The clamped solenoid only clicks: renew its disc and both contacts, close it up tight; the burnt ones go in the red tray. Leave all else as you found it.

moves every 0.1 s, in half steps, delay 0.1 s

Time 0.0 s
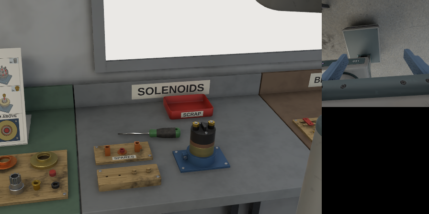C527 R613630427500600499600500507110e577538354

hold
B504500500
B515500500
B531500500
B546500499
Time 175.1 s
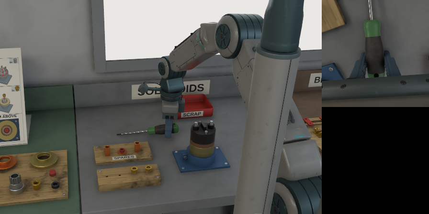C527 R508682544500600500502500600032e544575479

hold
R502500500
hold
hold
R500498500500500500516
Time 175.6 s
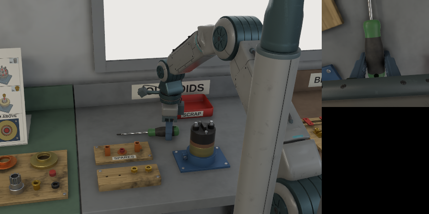C527 R509682544500600500502500600032e544575479

hold
hold
R500500500
hold
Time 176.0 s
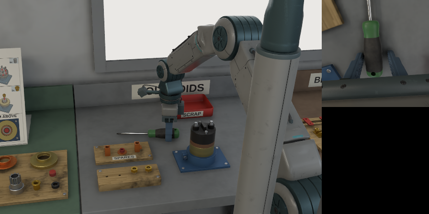C527 R509682544500600500502500600048e543575479

hold
R500488500
R500474500
R500452500500504500500
R502438498500510500512
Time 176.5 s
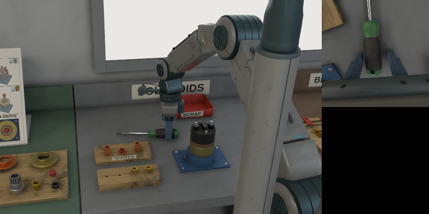C527 R509677544500600500503500600048e544573478

R505422493500530500500
R512412484500550500521
R524408468500568500500
R533410453500574500512
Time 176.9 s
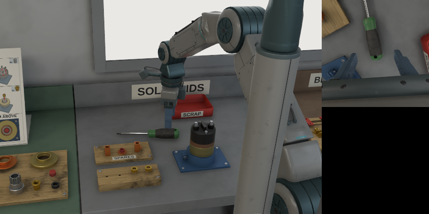C527 R510663542500600500526500596073e545564469

R546420439500578500500
R552432428498578500505
R561454420498578500500
R562474416498576500500
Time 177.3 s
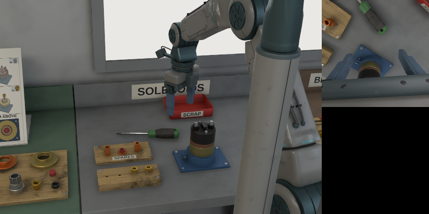C527 R519648529500600500572500569090e550551453

R561500420500570500500
R551516432500562500500
R535524452498544498500
R521518475498528498500
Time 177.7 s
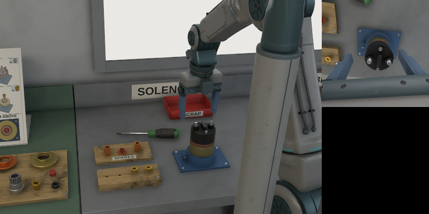C527 R530648514500600500596500529090e555545441

R509512491500514500500
R503506495500506500500
hold
hold
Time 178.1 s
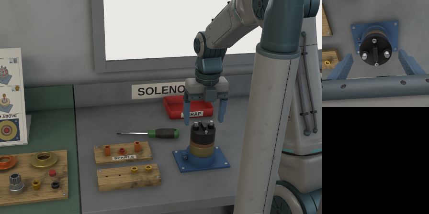C527 R532650512500600500598500520090e555545441

R500500500
hold
hold
R500512500
R500524500
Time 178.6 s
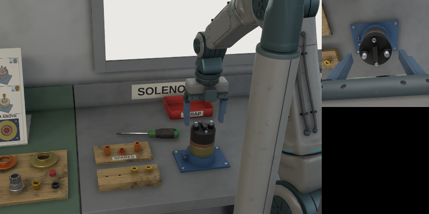C527 R532651512500600500598500520090e555545441

R500538500
R500542500
R502538500
R502530500
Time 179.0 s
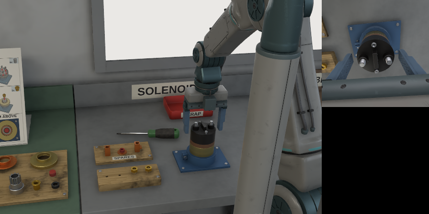C527 R532659512500600500598500520090e553547445

R500518500
hold
R500500500
R500498500500500500460
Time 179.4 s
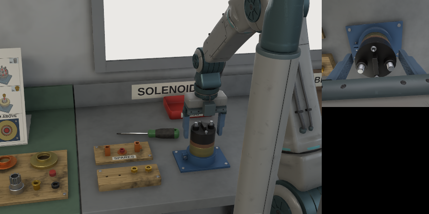C527 R532661512500600500598500520090e552547446

R500500500500500500460
R500500500500500500460
R502500500500500500490
R502498500500500500490
R500494500500500500490
R500490500
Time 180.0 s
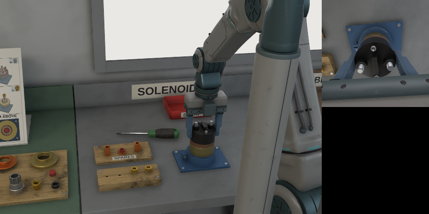C527 R532661512500600500598500520071e553547446

R500488500
R500488500
R500490500
hold
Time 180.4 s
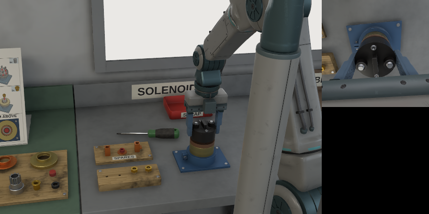C527 R532658512500600500598500520071e553547445

hold
hold
R500486500
R500472500
R500452500
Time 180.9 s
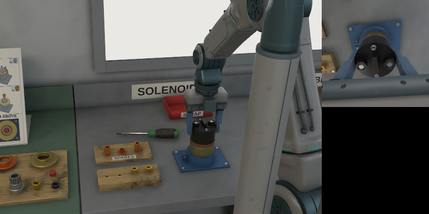C527 R532656512500600500598500520071e554546443

R500442500
R500432500
R502434502
R508442515
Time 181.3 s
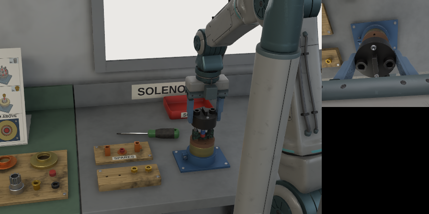C527 R532643512500600500598500520071e556543438

R515460532
R527494559
R533530576e481528563
R537564584
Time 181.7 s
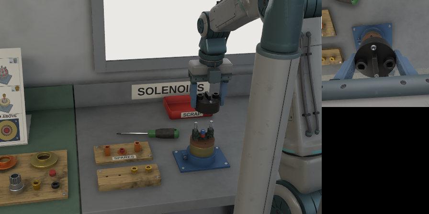C527 R536639520500600499598500520071e555546444

R534582578
R532594568
R527600561
R522604551
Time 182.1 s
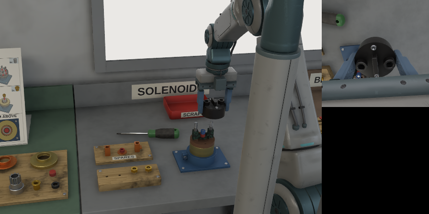C527 R543656535500600499598500520071e553556461

R519604544
R513592530
R507574519
R503546508
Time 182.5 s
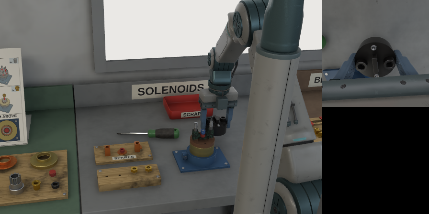C527 R546677543500600499598500520071e552566473

R502526502
R502510500
hold
hold
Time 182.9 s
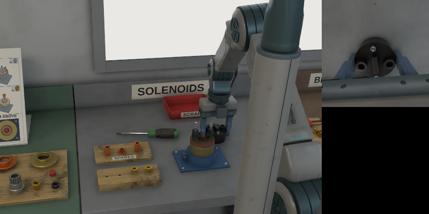C527 R546680543500600500598500520071e552567475

R500504500500500500519
hold
hold
hold
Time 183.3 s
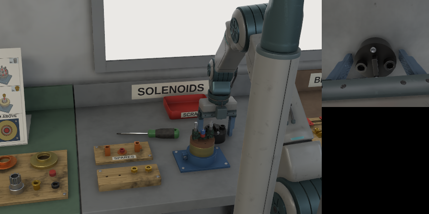C527 R546681543500600500598500520090e552567475

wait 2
R500488498
R500472498
R500450500
R500436500500502500488
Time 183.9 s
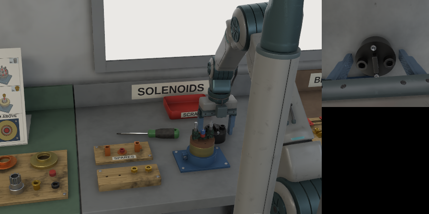C527 R546677543500600500598500520090e552565473

R500430498500520500500
R497432492500542500477
R491426481500568500500
R485418466500584500478
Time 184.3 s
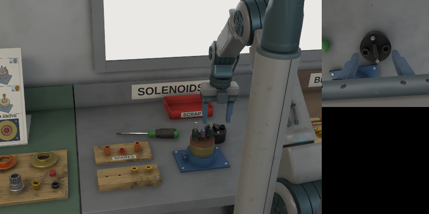C527 R545662542500600500600500494057e551559466

R478420445500594500500
R470434432500598500488
R464452420500600500500
R461466413498598500500
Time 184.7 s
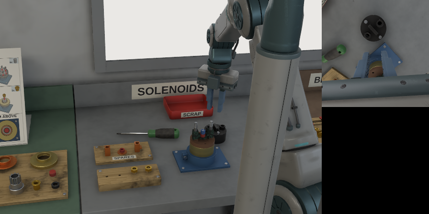C527 R540648529500600500575500434022e548550450

R463482414498592500500
R467496424500582500500
R476504445500558500500
R485504466500536500500
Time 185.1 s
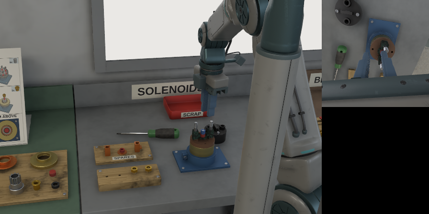C527 R534646515501600500532500405022e547545438

R494504485498518500500
R497502492498510500500
hold
hold
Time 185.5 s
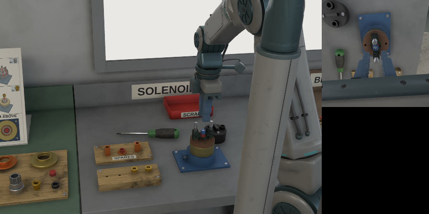C527 R532647512500600499520499402022e547545437

hold
R500514500
R500528500
R500546500
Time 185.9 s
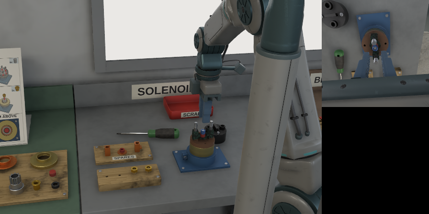C527 R532650512500600499520499402022e546545438

R500550502e477512520
R500548500
R500534500
R500518500
